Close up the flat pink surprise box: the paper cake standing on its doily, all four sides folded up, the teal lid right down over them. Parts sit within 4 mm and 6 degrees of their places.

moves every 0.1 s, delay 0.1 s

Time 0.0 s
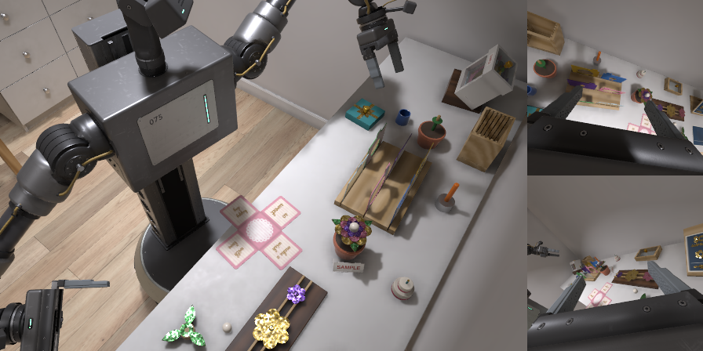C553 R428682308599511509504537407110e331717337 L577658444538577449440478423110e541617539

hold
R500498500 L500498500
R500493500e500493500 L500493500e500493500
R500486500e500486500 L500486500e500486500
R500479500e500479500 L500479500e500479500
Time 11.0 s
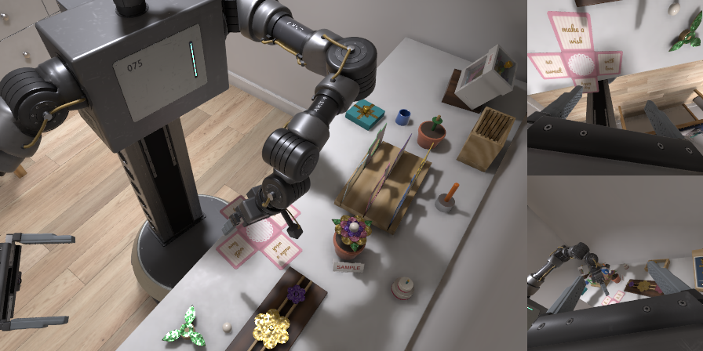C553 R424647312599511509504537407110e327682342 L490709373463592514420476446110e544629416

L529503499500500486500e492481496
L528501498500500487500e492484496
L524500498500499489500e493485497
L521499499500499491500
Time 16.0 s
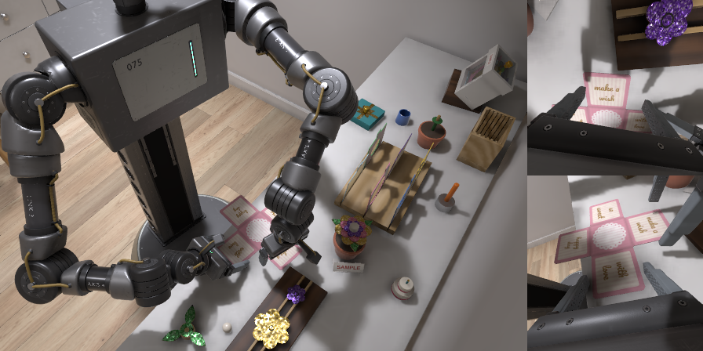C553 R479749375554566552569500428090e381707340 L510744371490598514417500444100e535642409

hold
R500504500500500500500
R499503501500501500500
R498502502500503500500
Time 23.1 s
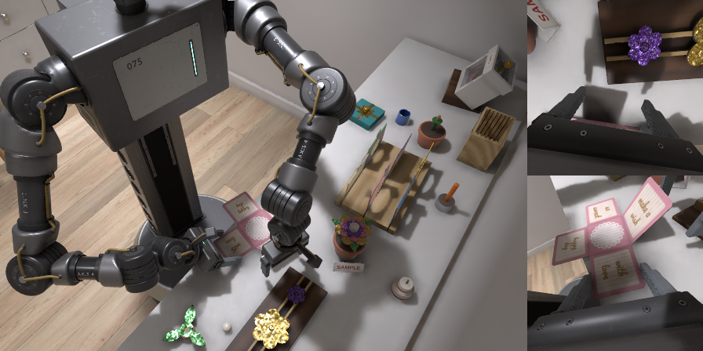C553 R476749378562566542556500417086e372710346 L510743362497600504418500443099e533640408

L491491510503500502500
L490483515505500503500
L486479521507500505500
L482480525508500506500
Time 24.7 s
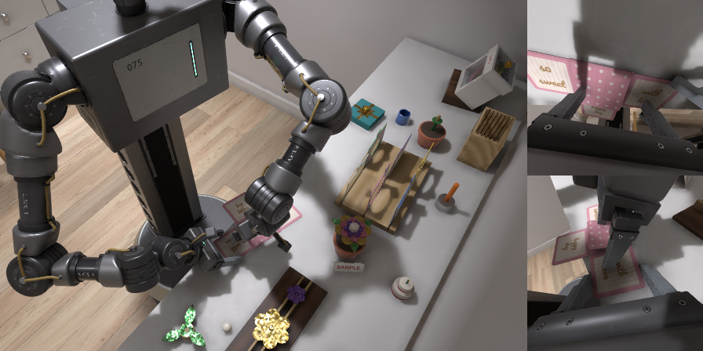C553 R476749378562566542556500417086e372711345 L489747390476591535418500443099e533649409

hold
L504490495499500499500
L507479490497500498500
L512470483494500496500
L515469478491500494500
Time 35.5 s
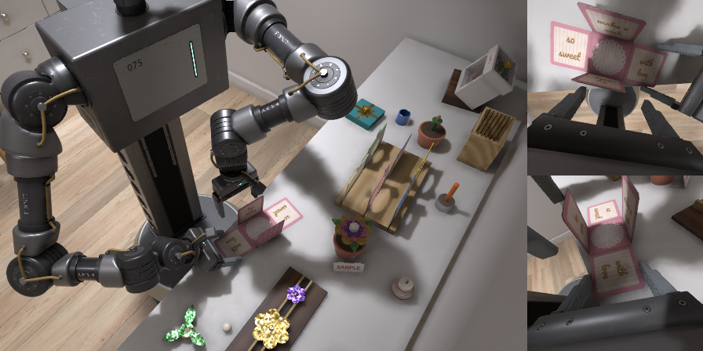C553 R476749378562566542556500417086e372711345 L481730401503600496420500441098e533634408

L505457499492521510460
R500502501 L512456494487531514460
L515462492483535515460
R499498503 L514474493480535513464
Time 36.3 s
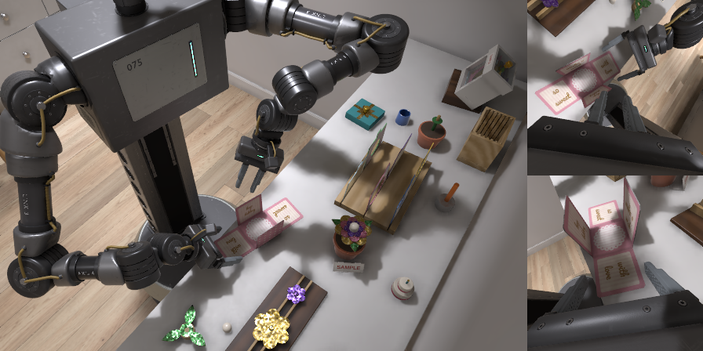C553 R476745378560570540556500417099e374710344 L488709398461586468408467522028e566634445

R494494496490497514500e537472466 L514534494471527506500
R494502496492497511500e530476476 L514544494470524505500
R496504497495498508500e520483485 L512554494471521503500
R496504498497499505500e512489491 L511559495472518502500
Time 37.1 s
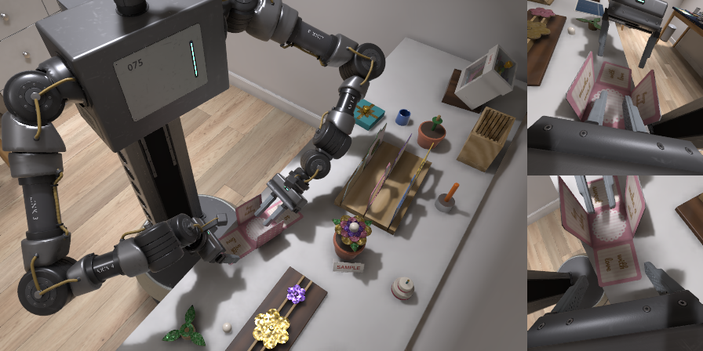C553 R473744377543585531559500419099e390698330 L497743394431552450440498580028e568674480

L500513499
L500514500
L500513500500500500500
L499509500
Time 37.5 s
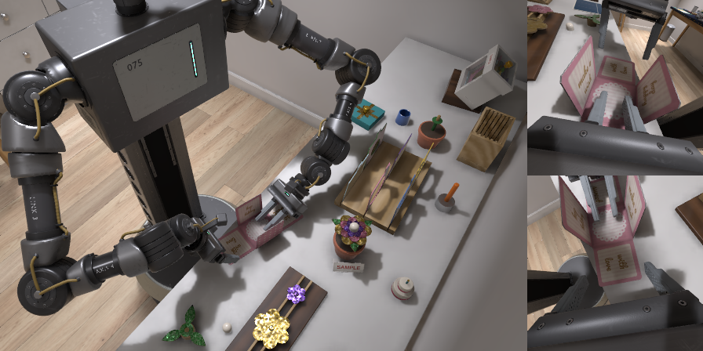C553 R473744377543585531559500419099e390698330 L497748393431550449440500580028e566678480

L499505500
hold
hold
L501505501
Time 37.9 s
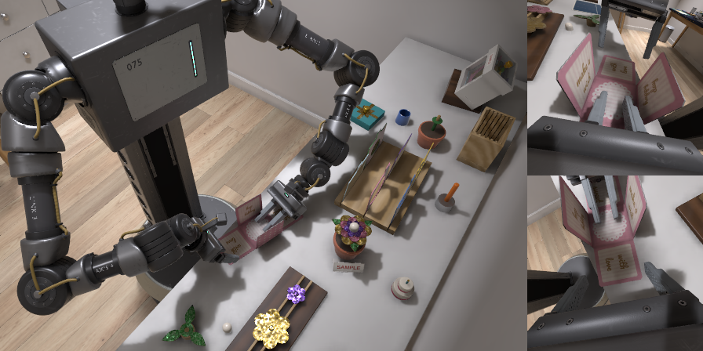C553 R473744377543585531559500419099e390698330 L497749393430549448441500581028e565680479

hold
hold
hold
R501509498e497499499
R502517497500500500496e494498498
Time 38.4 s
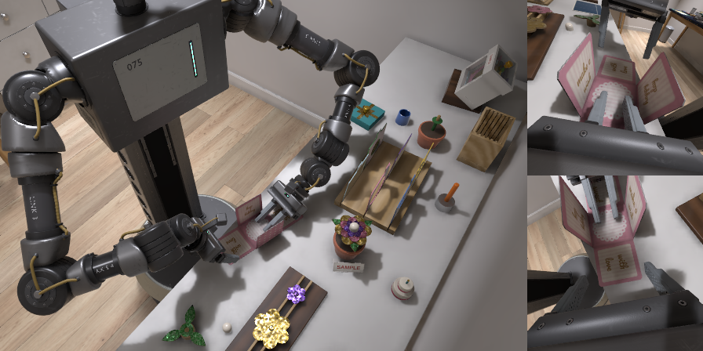C553 R473744377543585531559500419099e390698330 L497749393430549448441500581028e565680479

R501518497e494500499
R500511498
R500506499
hold
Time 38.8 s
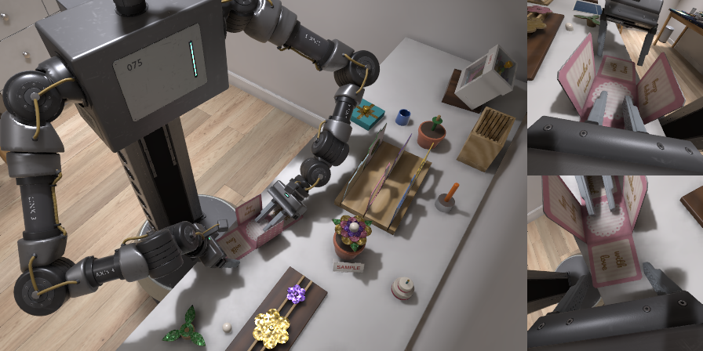C553 R473750376543585531559500419095e388698330 L497749393430549448441500580028e565680479

hold
hold
R501502500501501501486
hold
hold
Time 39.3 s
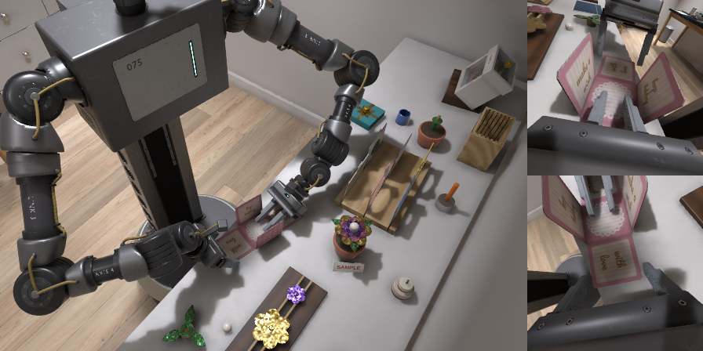C553 R473750376543585531559499419095e388698330 L497749393430549448441500580028e565680479

hold
R499501501
R499499501500499501494
R499496501
R500493501500499502500
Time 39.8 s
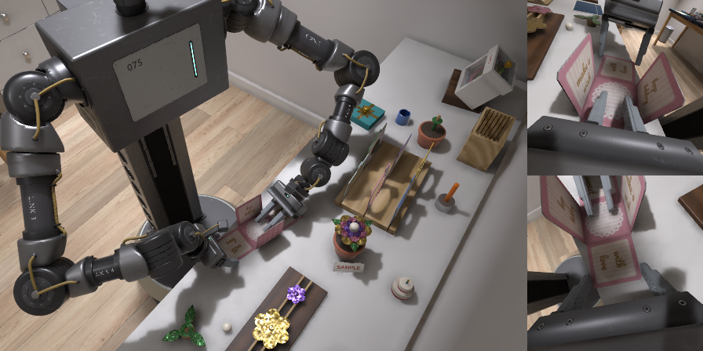C553 R474750375543585531558499419086e388698330 L497749393430549448441500580028e565680479

R500490502499499503500
R501489502497499506500e527484490
R503487503495499508500e539474487
R504486504493499510500e550467487
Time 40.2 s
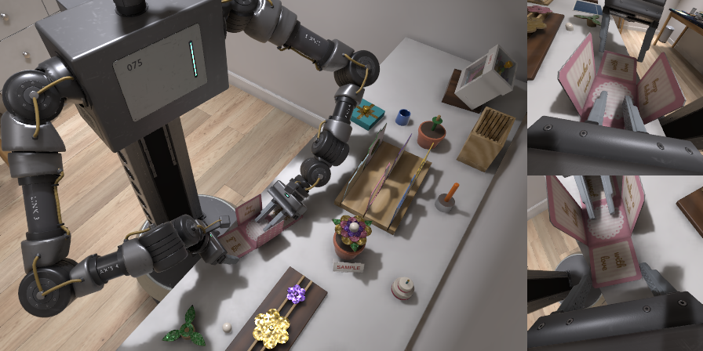C553 R474746376540587528558500419086e394695328 L497749393430549448441500580028e565680479

R506485505492499511500e556464491
R507486505492499512500e560461496
R508486506492499511500e560455500
R509487507492499511500e560451505
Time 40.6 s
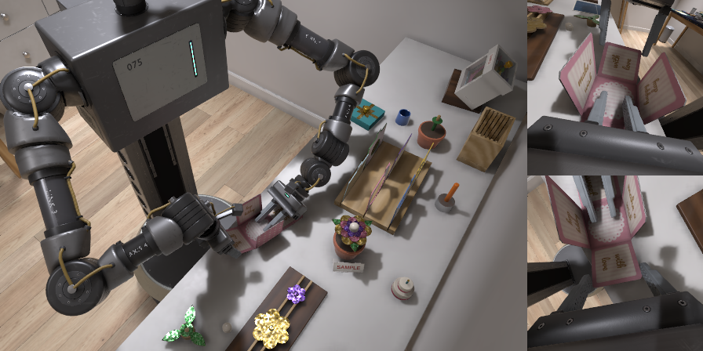C553 R475740377526595519558500419086e415681324 L497749393430549448441500580028e565680479

R510488506492499511512e555452509
R507493504494499507500e536469509
R503497501
hold
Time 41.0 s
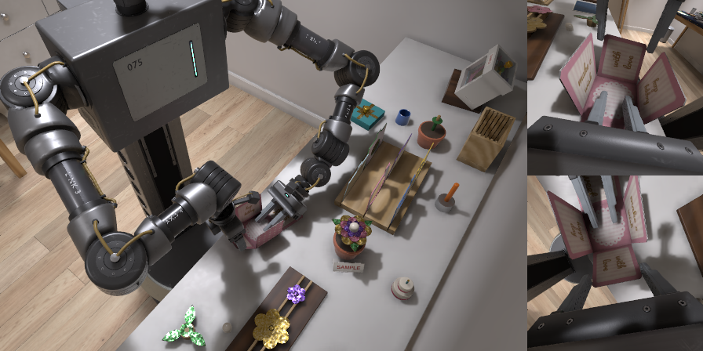C553 R479736380513599509558500419086e435663326 L497749393430549448441500580028e565680479

hold
hold
hold
hold
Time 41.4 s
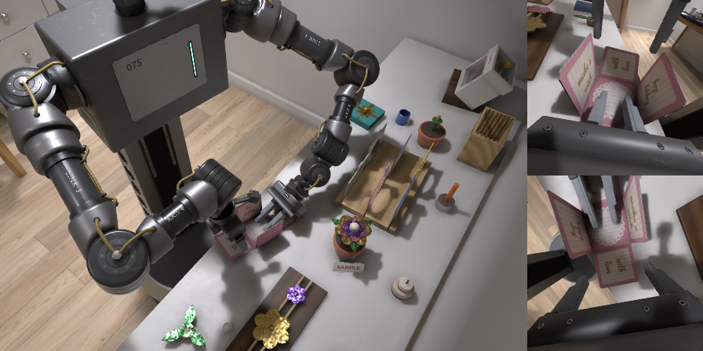C553 R479736379512599508559500419098e436663326 L497749393430549448441500581028e565680479

hold
hold
hold
R487516492504500496500e473503484 L500498501
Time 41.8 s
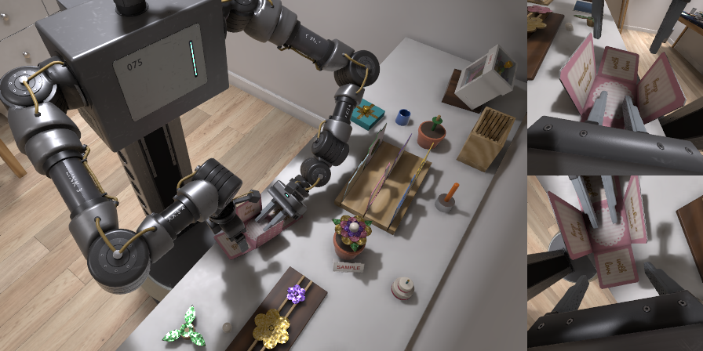C553 R479736380512599508559500419098e436663326 L497749393430549448441500580028e565680479

R475532484507500492500e444513473 L502493502
R470536480508500490500e428523473 L506491503
R476529481506500491500 L511495506
R494517480504500494500 L513500510500501500500
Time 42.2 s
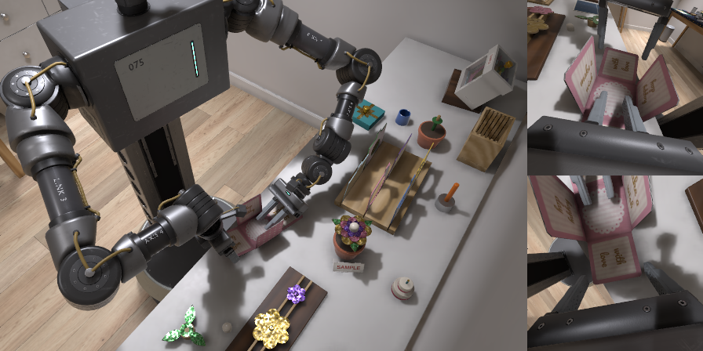C553 R472745375520597515559500419098e419668319 L498747394430550449440500580028e566678480

R512507480 L514505510
R516501487 L509509506
R510499495 L504512502
R505495501 L499508499
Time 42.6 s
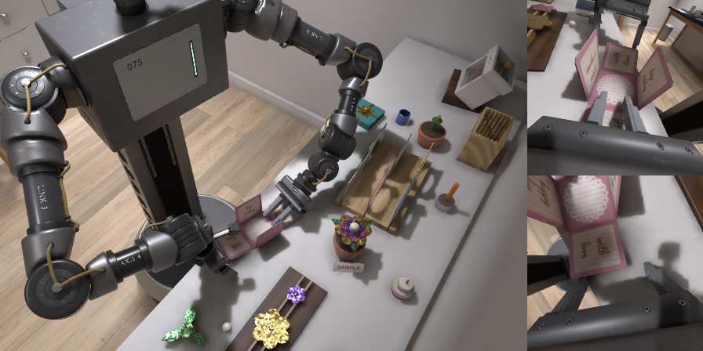C553 R473750368525595519559500419098e409671316 L503748397430550449441500581028e567677483

R504490504501500498500 L499506501501500499500
R507484506502500497500
R511481508504500495500
R515478510505500494500 L501506501
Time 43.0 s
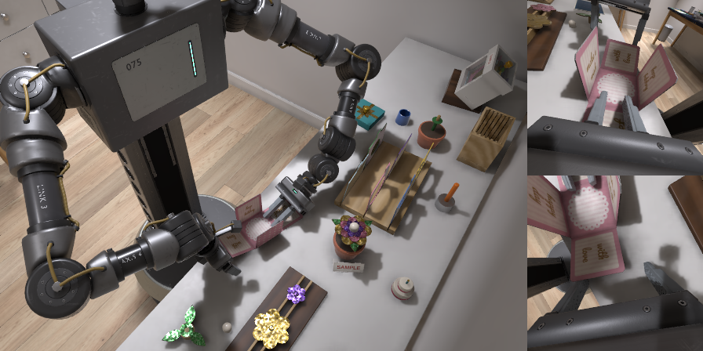C553 R474747369527594519559500419098e410669316 L503749397430549449441500581028e566677483

R518478512505500493500
R521479515506500492500
R524482517507500491500
R528490520507500491500
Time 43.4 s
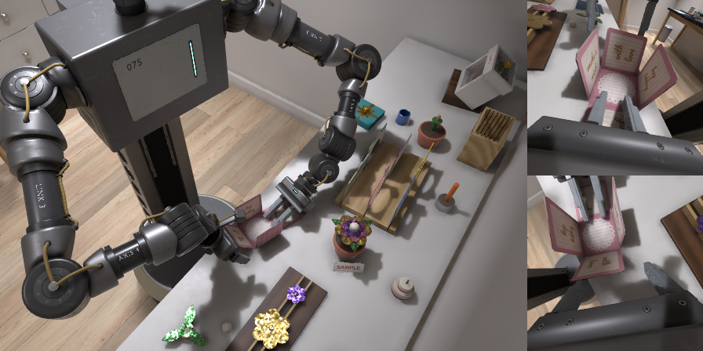C553 R481737374536590526559500419098e411668316 L503749397430549449441500581028e566677483

R530498521507500490500
R529509521508500489500
R526517519508501489500
R520523515508501490500
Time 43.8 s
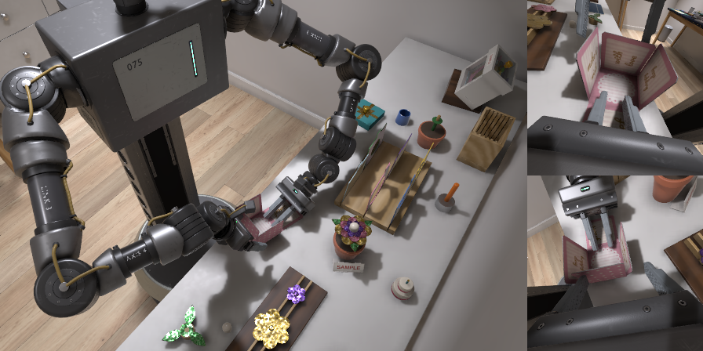C553 R493736382547581535559500419098e412675319 L503749397429549449441500581028e567677483

R514523510507500491500
R509519506504500494500
R506513503
R504506502
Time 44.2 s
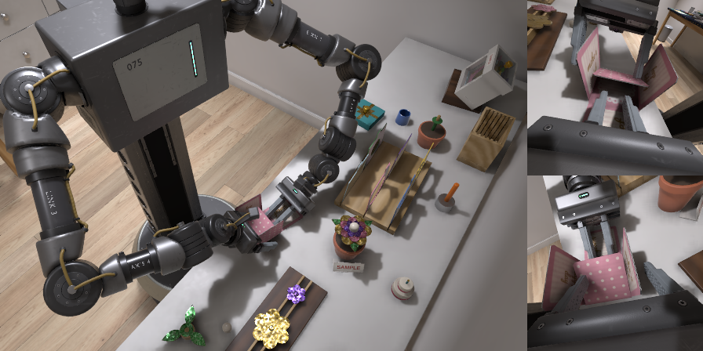C553 R499744387556571541559500419098e408686325 L503749397429549449441500581028e566677483

hold
hold
hold
hold
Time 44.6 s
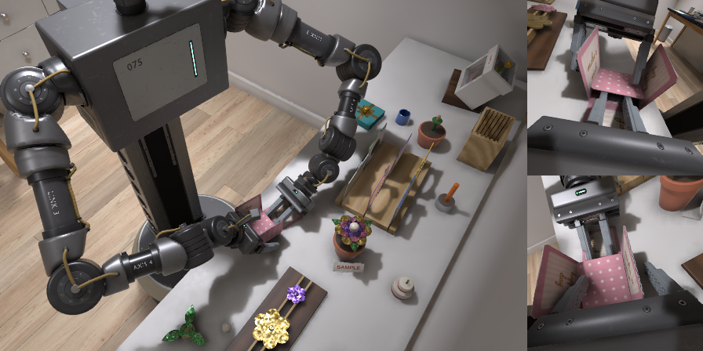C553 R500746387557571541559500419098e408687325 L503749397429549449441500581028e567677483

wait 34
R500500499
R497495497500500501500
R493488494498500503500
R487479490495500506500
